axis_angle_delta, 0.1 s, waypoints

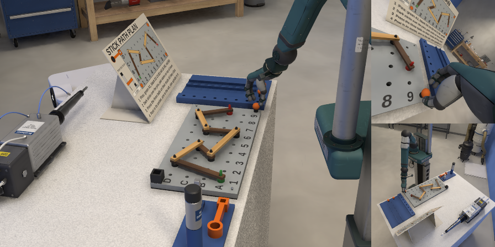R 514 325 966, 0 0 -100, 83 56 0, 33, tips 15 23 124, 24 71 125, 6 70 125. Base. Camera -1090 468 1774, 87 6 -49, 5 -100 -4

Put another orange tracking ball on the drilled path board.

position: 3.0 -0.9 2.0; rotation: 0.22 0.90 -0.38 0.4; gripper: 3.2; thumb: 0.0 0.1 0.0; index: 0.0 0.1 0.0; middle: -0.1 0.0 0.0
base: 0.0 0.0 0.0
